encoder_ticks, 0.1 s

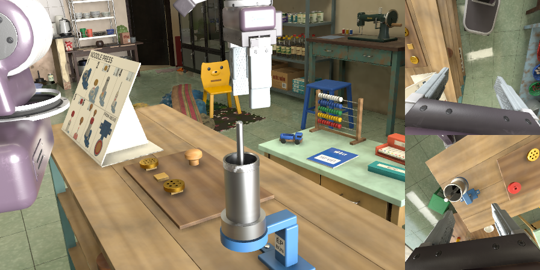R joints 95 6 21 111 -1 43 -4, 27 -515 1135, -1 0 -100, 100 -1 -1, 77. L joints -38 22 -11 114 0 55 38, 347 -40 1193, 0 0 -100, 0 100 0, 94. Torso joints 826. Base. Camera -552 -321 1287, 92 -19 -33, -22 -97 -6
3132,2111,2286,3307,2037,2538,2002,77,1612,2303,1919,3348,2048,2670,2484,94,826,0,0,2048

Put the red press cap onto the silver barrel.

3058,2166,2310,3280,2045,2485,1969,76,1613,2303,1919,3348,2048,2670,2483,94,826,0,0,2048
